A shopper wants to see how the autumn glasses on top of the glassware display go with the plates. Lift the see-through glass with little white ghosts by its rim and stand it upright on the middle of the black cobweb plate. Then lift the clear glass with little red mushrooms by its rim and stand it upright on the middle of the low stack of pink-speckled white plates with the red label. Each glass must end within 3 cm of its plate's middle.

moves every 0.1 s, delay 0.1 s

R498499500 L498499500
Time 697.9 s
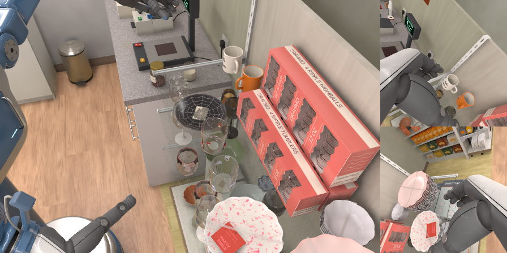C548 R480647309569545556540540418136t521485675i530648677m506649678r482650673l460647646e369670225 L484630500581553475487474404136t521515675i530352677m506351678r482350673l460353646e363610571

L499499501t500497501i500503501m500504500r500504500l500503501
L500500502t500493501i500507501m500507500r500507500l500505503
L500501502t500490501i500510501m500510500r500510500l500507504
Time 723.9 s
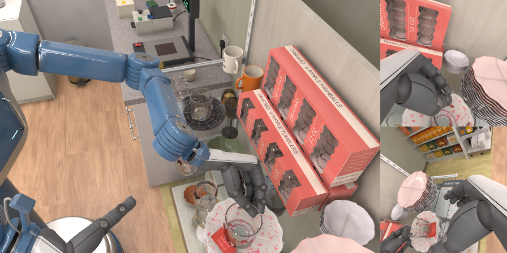C548 R480648308569545556540541418136t521485675i530648677m506649678r482650673l460647646e369670225 L543684344537567436417494445000t521444676i529426677m506426678r482430672l461427655e458669469

L498499502t500488496i500506498m500506498
Lt499500500i499500500m499500500
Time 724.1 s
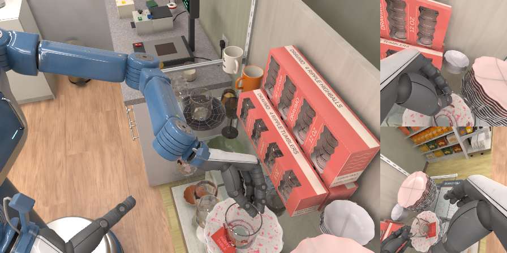C548 R480648308569545556540541418136t521485675i530648677m506649678r482650673l460647646e369670225 L543684344537567436417494445000t522444676i529426677m506426678r482430672l461427655e458669469

Lt500501500i500499500r500499500l500499500
L499497501m500499500
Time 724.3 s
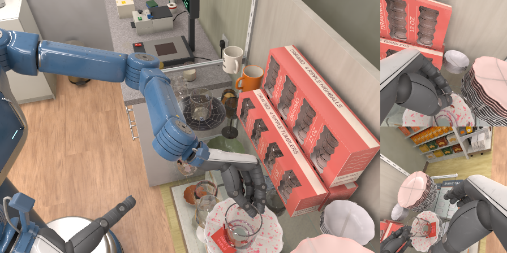C548 R480648308569545556540541418136t521485675i530648677m506649678r482650673l460647646e369670225 L543684344537567436417494445000t521446676i529425677m505425678r482430672l461427655e458669469

L498490502t500500499i500499499m500499499r500498500l500498500
L497481504i500499500m500498500r500498500l500498500
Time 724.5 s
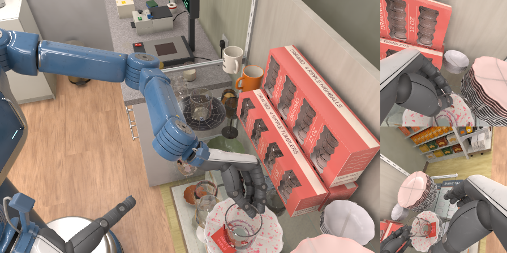C548 R480648308569545556540541418136t521485675i530648677m506649678r482650673l460647646e369670225 L543683344537567436417493445001t521447676i529424677m506424678r482429672l461426655e458669469

L494472509t500503499i500495500m500494499r500494500l500494500
L490467514t500509500i500491501m500489500r500491500l500491500e503484507
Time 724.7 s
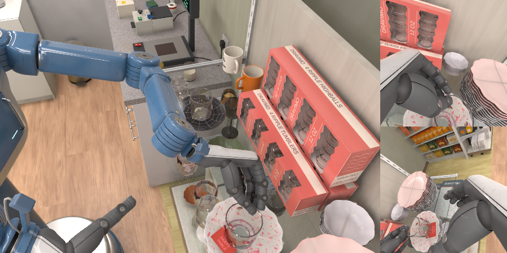C548 R480648308569545556540541418136t521485675i530648677m506649678r482650673l460647646e369670225 L542677345538567436417493445003t521447676i529423677m506422678r482426672l461424655e459667470

L487463519t500512501i500488501m500487500r500484500l500487500e503481511
L484462523t500512501i500487501m500488500r500489500l500484500e501484516
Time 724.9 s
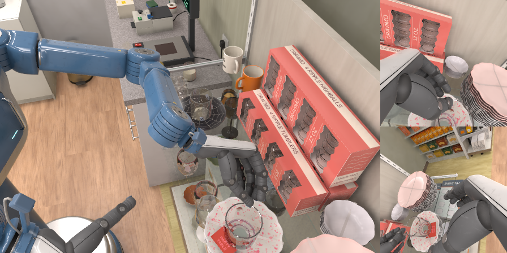C548 R480648308569545556540541418136t521485675i530648677m506649678r482650673l460647646e369670225 L541672347538567436417494444015t521452676i529417677m506416678r482421672l461418655e459665472

L480467528t500511500i501488500m500489500r500489500l501487500e499488521
L477473532t500511500i501488500m500489500r500488500l501488500e497491526
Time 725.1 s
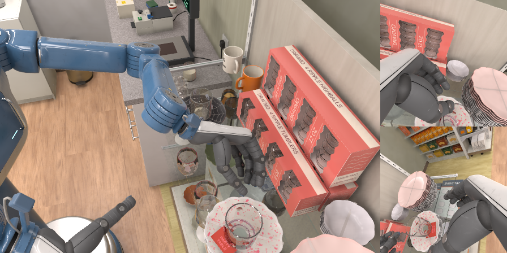C548 R480647308569545556540541418136t521485675i530648677m506649678r482650673l460647646e369670225 L537663354538567436417494444034t521461676i529407678m506406678r482411672l461406655e459660478

L477478534t500511500i500489500m500489500r500487500l500486500e495495529
L478481533t500510500i500490500m500490500r500486500l500487500e495494526
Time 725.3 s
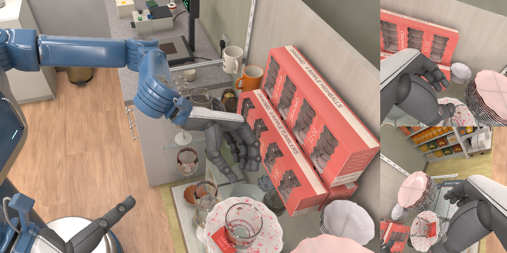C548 R480648308569545556540541418136t521485675i530648677m506649678r482650673l460647646e369670225 L533659359538567436417494444045t521467676i530401678m506401678r482404672l461401655e458659481

L482485526r500490500
L486489519t500503500
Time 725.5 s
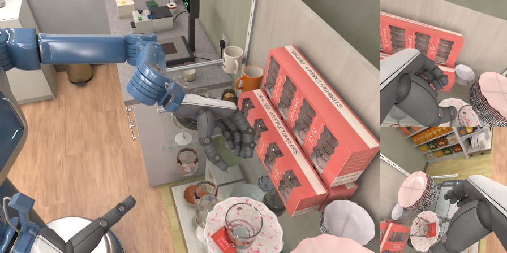C548 R480647308569545556540541418136t521485675i530648677m506649678r482650673l460647646e369670225 L528655367538566436417494444059t521474676i530394678m505394678r482394672l461390655e457658490

L492495509
L497498504
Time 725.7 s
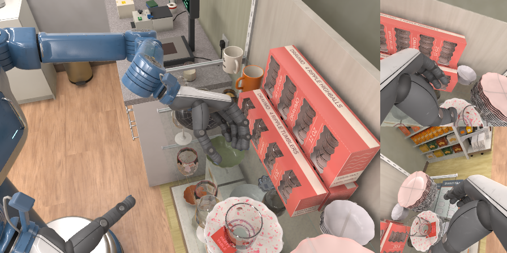C548 R480647308569545556540541418136t521485675i530648677m506649678r482650673l460647646e369670225 L527654369538567436417494444060t521475676i530393678m505393678r482392672l461390655e456658491

hold
hold
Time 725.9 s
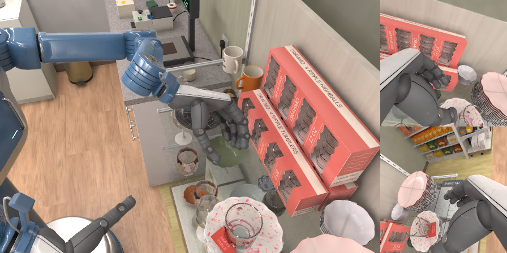C548 R480648308569545556540541418136t521485675i530648677m506649678r482650673l460647646e369670225 L527654369538567436417493444061t521475676i530393678m505393678r482392672l461390655e456658492

hold
hold
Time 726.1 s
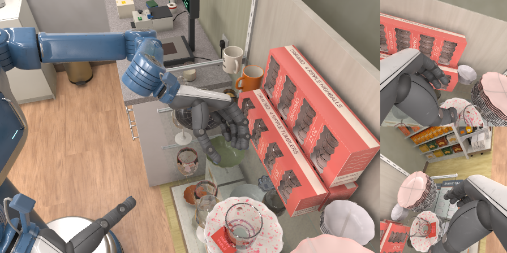C548 R480648308569545556540541418136t521485675i530648677m506649678r482650673l460647646e369670225 L527654369537567436417493444061t521475676i530393678m505393678r482392672l461390655e456657492

hold
L498498503
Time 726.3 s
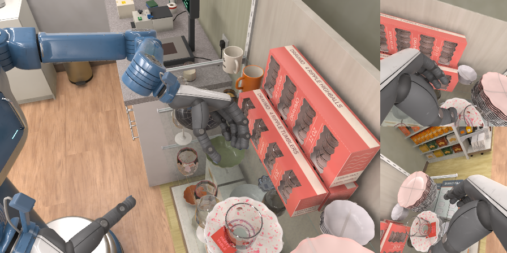C548 R480648308569545556540541418136t521485675i530648677m506649678r482650673l460647646e369670225 L527654369537567436417493444061t521475676i530393678m505393678r482392672l461390655e456657492

hold
L499499502
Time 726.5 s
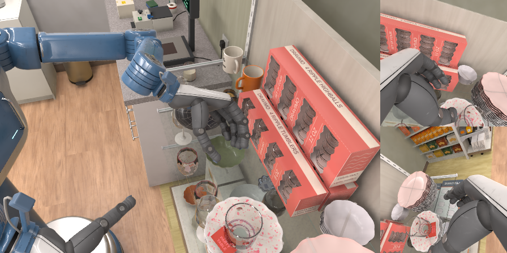C548 R480648308569545556540541418136t521485675i530648677m506649678r482650673l460647646e369670225 L526654369538567436417493444061t521475676i530393678m505393678r482392672l461390655e456657492

hold
hold
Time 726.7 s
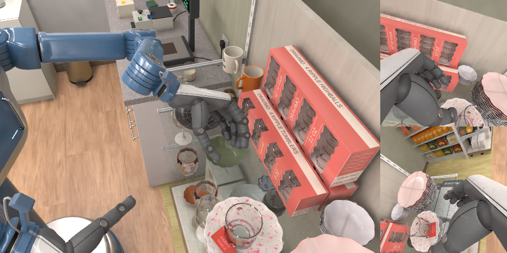C548 R480648308569545556540541418136t521485675i530648677m506649678r482650673l460647646e369670225 L527654369537567436417493445061t521475676i530393678m505393678r482392672l461390655e456657492

hold
hold
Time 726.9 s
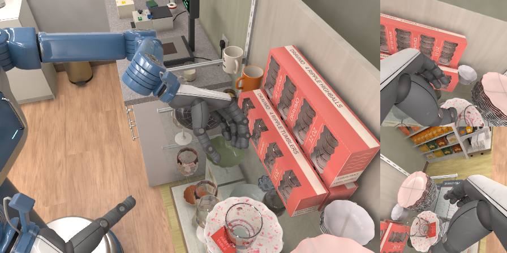C548 R480648308569545556540541418136t521485675i530648677m506649678r482650673l460647646e369670225 L527654369537567436417493445061t521475676i530393678m505393678r482392672l461390655e456658492

hold
hold
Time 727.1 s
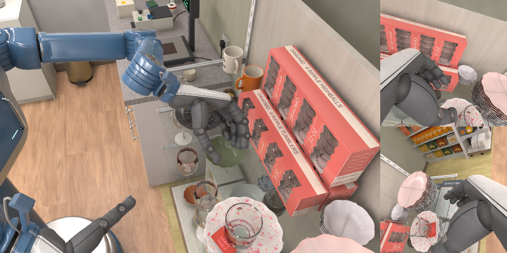C548 R480648308569545556540541418136t521485675i530648677m506649678r482650673l460647646e369670225 L527654369537567436417493445061t521475676i530393678m505393678r482392672l461390655e456658492

hold
hold
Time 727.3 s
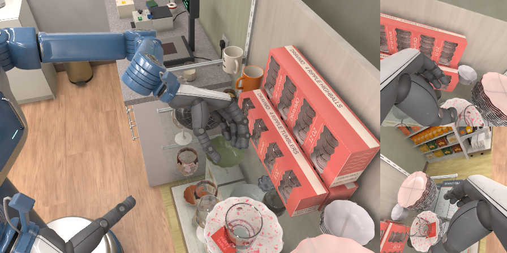C548 R480648308569545556540541418136t521485675i530648677m506649678r482650673l460647646e369670225 L527654369537567436417493445061t521475676i530393678m505393678r482392672l461390655e456658492

done
